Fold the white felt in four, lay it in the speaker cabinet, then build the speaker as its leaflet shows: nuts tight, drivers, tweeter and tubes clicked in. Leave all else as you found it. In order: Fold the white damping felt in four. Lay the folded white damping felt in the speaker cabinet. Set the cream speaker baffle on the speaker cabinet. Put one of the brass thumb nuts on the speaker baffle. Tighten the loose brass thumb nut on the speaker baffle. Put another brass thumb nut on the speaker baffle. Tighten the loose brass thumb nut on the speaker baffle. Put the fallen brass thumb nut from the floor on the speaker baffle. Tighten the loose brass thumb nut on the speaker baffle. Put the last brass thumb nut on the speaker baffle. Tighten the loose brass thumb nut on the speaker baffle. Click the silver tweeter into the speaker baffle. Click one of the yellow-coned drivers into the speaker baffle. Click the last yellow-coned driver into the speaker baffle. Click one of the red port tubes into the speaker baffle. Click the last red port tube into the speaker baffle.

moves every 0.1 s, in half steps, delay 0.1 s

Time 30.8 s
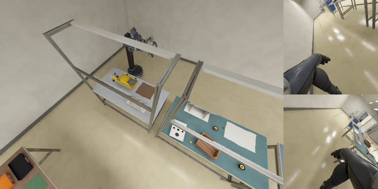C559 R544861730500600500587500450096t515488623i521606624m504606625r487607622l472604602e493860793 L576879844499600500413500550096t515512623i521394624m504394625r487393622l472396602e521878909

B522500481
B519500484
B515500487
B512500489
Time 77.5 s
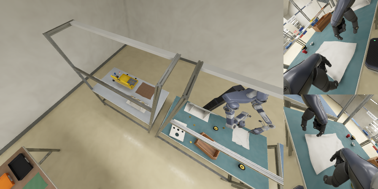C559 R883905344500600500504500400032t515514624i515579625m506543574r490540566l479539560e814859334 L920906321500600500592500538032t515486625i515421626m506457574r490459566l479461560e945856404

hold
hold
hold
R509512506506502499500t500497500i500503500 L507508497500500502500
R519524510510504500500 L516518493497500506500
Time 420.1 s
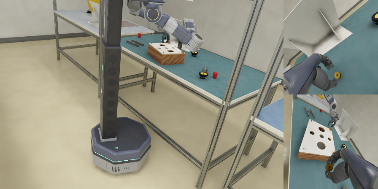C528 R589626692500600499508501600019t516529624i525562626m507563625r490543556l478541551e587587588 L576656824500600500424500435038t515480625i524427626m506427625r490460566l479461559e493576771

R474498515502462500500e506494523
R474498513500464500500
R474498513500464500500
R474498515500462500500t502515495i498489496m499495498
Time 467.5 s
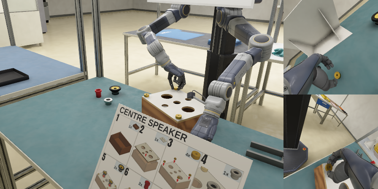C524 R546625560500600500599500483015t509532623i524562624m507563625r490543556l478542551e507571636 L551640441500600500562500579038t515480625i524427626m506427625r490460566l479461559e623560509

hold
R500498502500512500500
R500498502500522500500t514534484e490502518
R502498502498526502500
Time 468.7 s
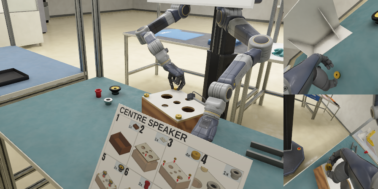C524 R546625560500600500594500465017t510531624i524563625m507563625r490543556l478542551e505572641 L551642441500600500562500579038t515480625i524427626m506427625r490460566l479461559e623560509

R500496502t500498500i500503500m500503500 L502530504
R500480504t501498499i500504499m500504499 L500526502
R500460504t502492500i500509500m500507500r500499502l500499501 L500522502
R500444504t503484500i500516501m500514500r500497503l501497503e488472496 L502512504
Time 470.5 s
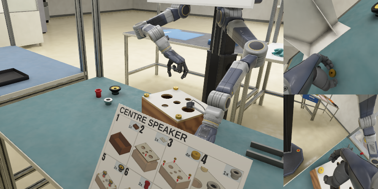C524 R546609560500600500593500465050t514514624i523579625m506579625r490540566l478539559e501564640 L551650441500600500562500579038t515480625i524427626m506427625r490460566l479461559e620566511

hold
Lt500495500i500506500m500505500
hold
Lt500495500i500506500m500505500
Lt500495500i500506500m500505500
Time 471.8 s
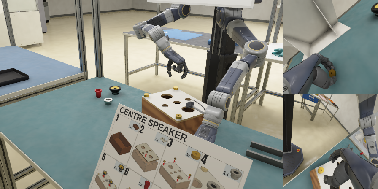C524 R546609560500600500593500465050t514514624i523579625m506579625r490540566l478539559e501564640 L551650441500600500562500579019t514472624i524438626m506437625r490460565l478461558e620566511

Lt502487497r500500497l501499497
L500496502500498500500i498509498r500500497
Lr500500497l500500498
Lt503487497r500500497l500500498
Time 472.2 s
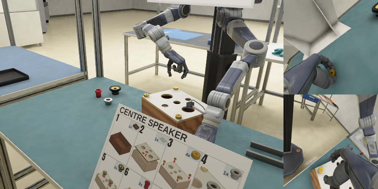C524 R546609560500600500593500465050t514514624i523579625m506579625r490540566l478539559e501564640 L551650441500600500561500579019t514471624i524438626m507437625r490460561l479460555e620566511

hold
Lr500499497l500499498
hold
hold
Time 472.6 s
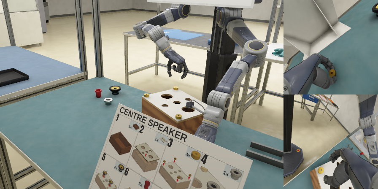C524 R546609560500600500593500465050t514514624i523579625m506579625r490540566l478539559e501564640 L551650441500600500561500579019t515472624i524438626m507438625r490459558l479459553e619566511

L500486504500502500500r499499499l500499499
L502466506e510476492
L502446508500492500500
L502432514500478500500t502486496r500498499
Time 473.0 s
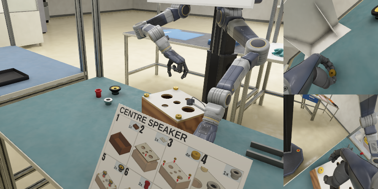C524 R546608560500600500593500465050t514514624i523579625m506579625r490540566l478539559e501564640 L552646441500600500561500579019t515472625i524438626m507438625r490458557l478458551e621564510

L502424520500468500500t502485496i498510497m499505498
L504422524500462500500t502483495m499506497
L504426528500460500500t502481494i498511496m499507497e510450492
L504432532500460500500e506454494
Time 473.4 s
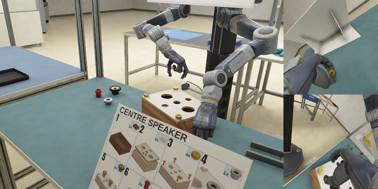C524 R546609560500600500593500465050t514514624i523579625m506579625r490540566l478539559e501564640 L552630445500600500540500592018t515471624i524438626m506438625r490457556l478458551e626552508

L506444538500462500500m500506498e498466494
L506456544500462500500
L506468550502462500500
L508476556502462500500
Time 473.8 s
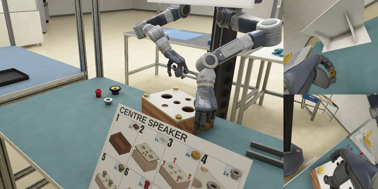C524 R546608560500600500593500465050t514514624i523579625m506579625r490540566l478539559e501564640 L553619453500600499512501599018t515471624i524438626m506438625r490457556l478458551e628544507

L508480562502462500500
L508484566502460500500e482496496
L508488562502464500500e474492494
L506490556502470498500e480500496
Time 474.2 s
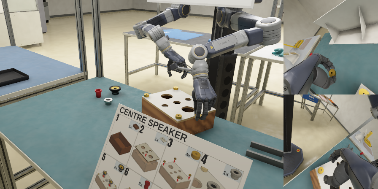C524 R546608560500600500593500465050t514514624i523579625m506579625r490540566l478539559e501564640 L555615466499600499484501599018t515471624i524438626m506438625r490457556l478458551e627542506

L504494540502478498500e484508498
L502496520e488502498
hold
hold
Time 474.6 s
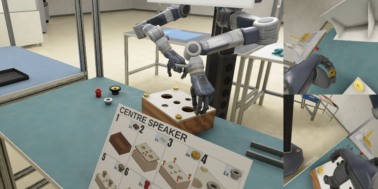C524 R546609560500600500593500464050t514514624i523579625m506579625r490540566l478539559e501564640 L556614472500600500471500596018t515471624i524438626m506438625r490457556l478458551e624542506

hold
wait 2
L500500504
hold
hold
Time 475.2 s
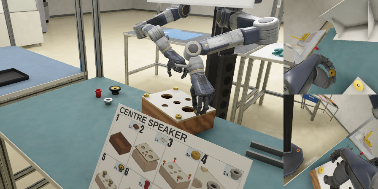C524 R546608560500600500593500465050t514514624i523579625m506579625r490540566l478539559e501564640 L556614472500600500471500596018t515471624i524438626m506438625r490457556l478458551e624542506

hold
B496499502
B484498508
B469495516
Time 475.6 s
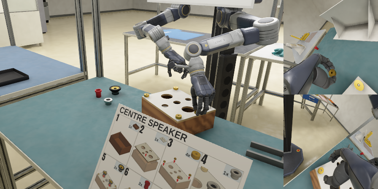C524 R547609560500600500594500465050t514514624i523579625m506579625r490540566l478539559e502564640 L557615472501600500471500596018t515471624i524438626m506438625r490457556l478458551e624542506

B457492522
B450491525
B451492524
L496500502 B460494520
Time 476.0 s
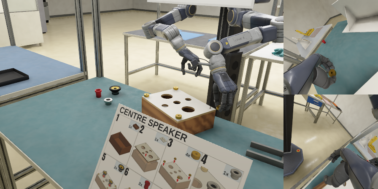C524 R569608569500600500596500471050t514514624i523579625m506580625r490540566l478539559e515564644 L585614482500600500464500593018t515471624i524438626m506438625r490457556l478458551e647542518

B474496513
hold
hold
hold
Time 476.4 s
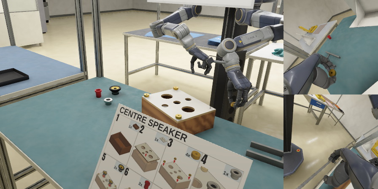C524 R578608573499600500597501474050t514514624i523579625m506580625r490540566l478539559e525564648 L597614487500600500462500592018t515471624i524438626m506438625r490457556l478458551e660542527

hold
hold
hold
hold
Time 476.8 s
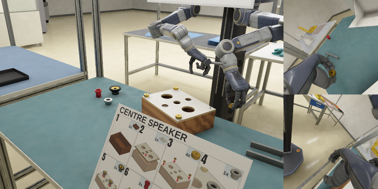C524 R577608573500600500597500474050t514514624i523579625m506580625r490540566l478539559e524564648 L596614487500600500462500592018t515471624i524438626m506438625r490457556l478458551e660542527

hold
hold
Lt503483495i498512496
L502492504500502500500
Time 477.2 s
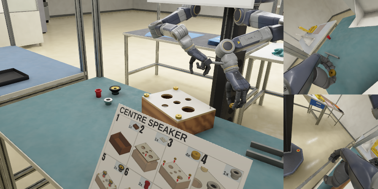C524 R577609573500600500597500474050t514514624i523579625m506580625r490540566l478539559e525564648 L596615486500600500462500592018t515471624i524438626m506438625r490457556l478458551e660542527

L502472508500512500500
L496454512500524500500
L486448520500532500500
Re502500496 L476454528500534500500e514470504
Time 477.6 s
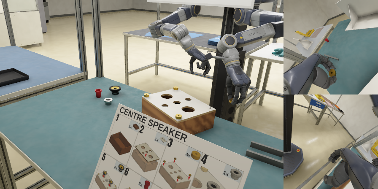C524 R578608573500600500597500474050t514514624i523579625m506580625r490540566l478539559e525564648 L595608488501600500473500596018t516471624i525438626m506438625r490457556l478458551e663539528

L466468538498536500500e506478502
L460486546500536500500e500492500
L460504548500534502500e494500498
L462516546500534502500
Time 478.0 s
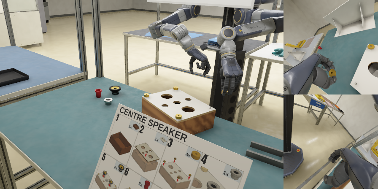C524 R577609573500600500597500474050t514514624i523579625m506580625r490540566l478539559e524565648 L587603496500600500500500600018t516471624i525438626m506438625r490457556l478458551e665535528

L466530542500536500500
L470542536500534500500
L478550526500528500500
L486552518500520502500e494528500
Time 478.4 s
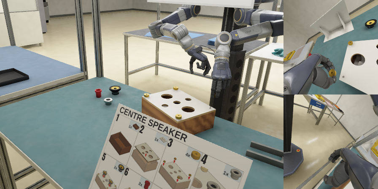C524 R577609573500600500597500474050t514514624i523579625m506580625r490540566l478539559e525564648 L580611504500600500525500597018t516471624i525438626m506438625r490457556l478458551e664538528

L494546510e494526500
L498534506e494522500
L500516504500500500500
L502502502t501483495
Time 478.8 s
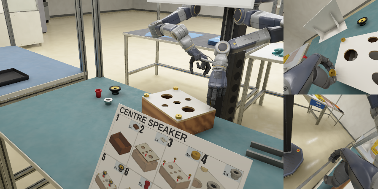C524 R577608573500600500597500474050t514514624i523579625m506580625r490540566l478539559e525564648 L579620505500600500531500595018t516471624i525438626m506438625r490457556l478458551e663544528

hold
hold
hold
hold
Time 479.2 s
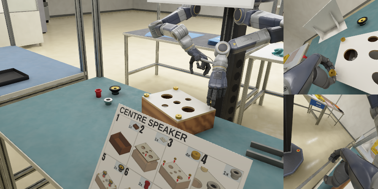C524 R577609573500600500597500474050t514514624i523579625m506580625r490540566l478539559e525564648 L579620505500600500531500595018t515471624i525438626m506438625r490457556l478458551e663544528

hold
L502496502
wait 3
L500500504
hold
L500504504
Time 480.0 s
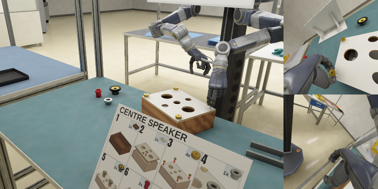C524 R577609573500600500597500474050t514514624i523579625m506580625r490540566l478539559e525564648 L579620505500600500531500595018t515471624i525438626m506438625r490457556l478458551e663544528

L500506504
L500508504
L502506502
L502506502
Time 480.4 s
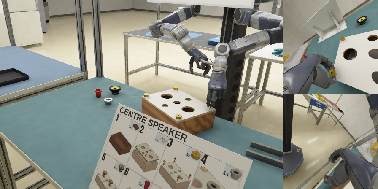C524 R577609573500600500597500474050t514514624i523579625m506580625r490540566l478539559e525564648 L579622505500600500531500595018t515471624i525438626m506438625r490457556l478458551e663545528

L500506502
L500504504
hold
hold
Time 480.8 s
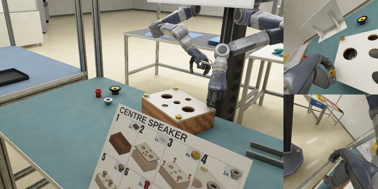C524 R578608573500600500597500474050t514514624i523579625m506580625r490540566l478539559e525564648 L579623505500600500531500595018t515471624i525438626m506438625r490457556l478458551e663546528

L500492504
L502484504
L502484504
hold
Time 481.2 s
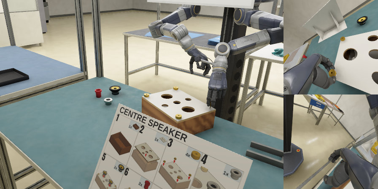C524 R577609573500600500597500474050t514514624i523579625m506580625r490540566l478539559e525564648 L579621505500600500531500595018t515471624i525438626m506438625r490457556l478458551e663545528

L500496502
L500498502t503482495i497513496
hold
hold
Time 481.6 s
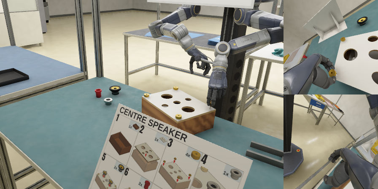C524 R577608573500600500597500474050t514514624i523579625m506580625r490540566l478539559e525564648 L579621505500600500531500595018t515471624i524438626m506438625r490457556l478458551e663545528

hold
L500500504
L500502504
L500504502
L500504502
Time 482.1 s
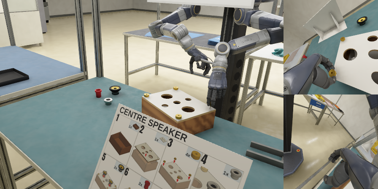C524 R577608573500600500597500474050t514514624i523579625m506580625r490540566l478539559e525564648 L579621506500600500531500595018t515471624i524438626m506438625r490457556l478458551e663545528

L500506502
L500508504e496502498
L502506504e494500498
L502502502
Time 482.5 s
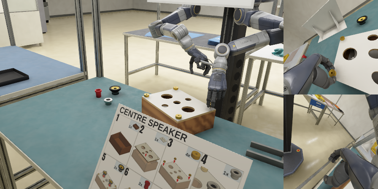C524 R577609573500600500597500474050t514514624i523579625m506580625r490540566l478539559e525564648 L579623505500600500532500595018t515471624i524438626m506438625r490457556l478458551e662546528

hold
hold
L500500504
L500504504
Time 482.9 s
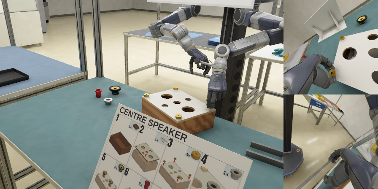C524 R577608573500600500597500474050t514514624i523579625m506580625r490540566l478539559e525564648 L579624505500600500532500595018t515471624i524438626m506438625r490457556l478458551e662546528

L502506502
L502504502500508500500
L500500502500544500500e524478506
L500500502500578500500e532444506
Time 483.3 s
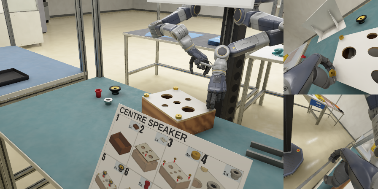C524 R577609573500600500597500474050t514514624i523579625m506580625r490540566l478539559e525564648 L579625505500600500534500594018t515472625i524438626m506439625r490457556l478458551e663547528

L502500504500578500500
L502498504500560500500
L500500504500552500500e474430494
L502502506500550500500e434402490
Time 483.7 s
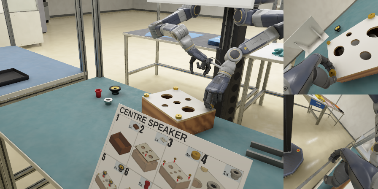C524 R578608573500600500597500474050t514514624i523579625m506580625r490540566l478539559e525564648 L579625506500600500576500565018t516471625i524438626m506439625r490457556l478458551e667534529

L502500502500540500500e438422494
L502498500500526500500e482478500
L502498500498520500500
L500500502500520500500e542556502
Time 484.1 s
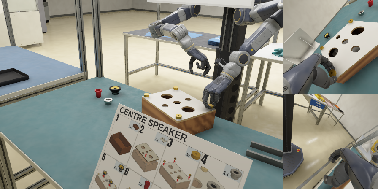C524 R577609573500600500597500474050t514514624i523579625m506580625r490540566l478539559e525564648 L579625506500600500592500540018t517472625i524438626m506439625r490457556l478458551e659520528

L500500502500520500500t499482495m501504498
L500498502500520500500
L500498502500520500500e532566508
L500498502500520500500
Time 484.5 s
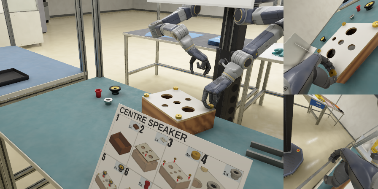C524 R578608573500600500597500474050t514514624i523579625m506580625r490540566l478539559e525564648 L579625505500600500597500526018t517472625i524438626m507439625r490457556l478458551e667531529

L502498502500520500500e520556510
L502498502500520500500
L500498502500536500500e506574512
L500498502500564500500t499481494i498512496e484598510
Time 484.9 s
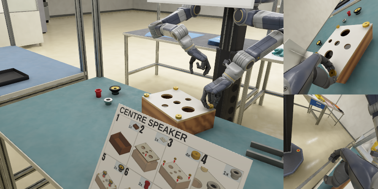C524 R577609573500600500597500474050t514514624i523579625m506580625r490540566l478539559e525564648 L579625506500600500599500511018t516472625i524438626m507439625r490457556l478458551e672543531

L502500502500586500500
L502500502500598500500
L500498502500602498500e402504470
L500498502500604498500
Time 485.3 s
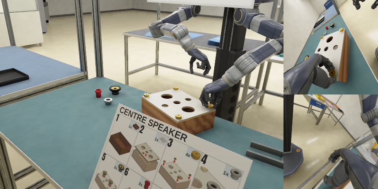C524 R578608573500600500597500474050t514514624i523579625m506580625r490540566l478539559e525564648 L579625506500600500589500454018t515471624i524438626m507438625r490457556l478458551e664557531

L500498502500606500500e376486476
L500500502500604500500e374478486
L500498502498604498500
L500498502498606498500e378480508
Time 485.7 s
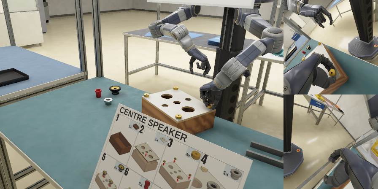C524 R577609573500600500597500474050t514514624i523579625m506580625r490540566l478539559e525564648 L579625506499600500531501405018t515471624i524437626m507438625r490457556l478458551e640554526

L500498502500592498500
L500498502500552498500t501483495
L500498502498518498500
hold
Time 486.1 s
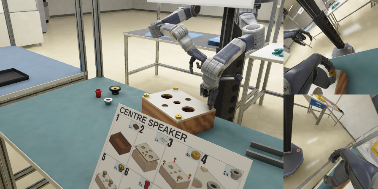C524 R577609573500600500597500474050t514514624i523579625m506580625r490540566l478539559e525564648 L579625506499600501471501404018t515470624i524437626m507437625r490457556l478458551e622552527

hold
L500498500t501489497i498509497m500504498
L502498500500490500500t500497500i500502500m500501500
L502498500498454500500t500501500i500499500m500499500
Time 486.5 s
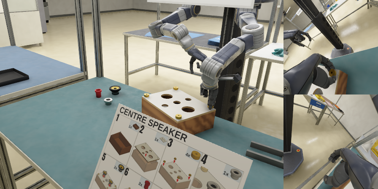C524 R578608573500600500597500474050t514514624i523579625m506580625r490540566l478539559e525564648 L579625506500600500469500405018t515470624i524437626m507437625r490457556l478458551e621551528

L502500500498418500500t500503500i500498500m500498500e570508488
L502500500500400500500t501504499i499497499m500497499
L504498502500394500500t501504500e614514498
L502496504500394500500t500502500i500498499m500499499
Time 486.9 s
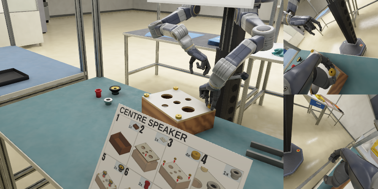C524 R577608573500600500597500474050t514514624i523579625m506580625r490540566l478539559e525564648 L579625505500600500519500402025t515473624i525434626m507433625r490457556l478458551e635553526

L500496504500394500500e616510518
L500496504500394500500
L500496506500396502500m500501500e596496528
L500496506500404502500i499501501
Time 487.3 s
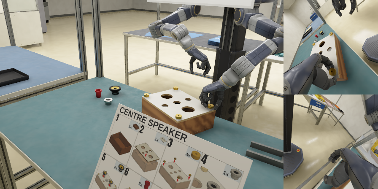C524 R577609573500600500597500474050t514514624i523579625m506580625r490540566l478539559e525564648 L579625505501600499583499444028t515475624i525431626m507432624r490457556l478458551e660555529

L500496504500414502500i499499500r500501501l500501501e552454512
L500498504500426502500r500500503l500500503
L500498504500444502500t500499500i500500499m499500501r500501505l500501504e502434492
L498498504500456502500r500503505l501503504
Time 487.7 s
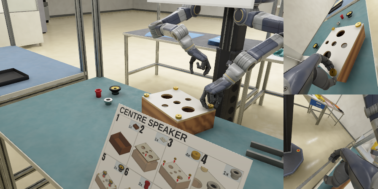C524 R578609573500600500597500474050t514514624i523579625m506580625r490540566l478539559e525564648 L579625505501600500600499506028t515475624i524431626m507433624r490457557l478459552e672546532

L500498504500462500500i500501500r500502505l501502505
L502498504500462500500r500501504l501501503e474450490
L500498506500462500500r500499503e484482494
L500498506500456500500r500500502l500500502e510530502
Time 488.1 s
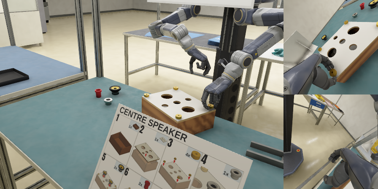C524 R577609573500600500597500474050t514514624i523579625m506580625r490540566l478539559e525564648 L579625505500600500593500536027t515474624i524432625m506433625r490460563l479461558e668533530

L500498502500450500500r500500502
L500498500500448502500
L500496500498446500500
L500498502498430500500e478566500
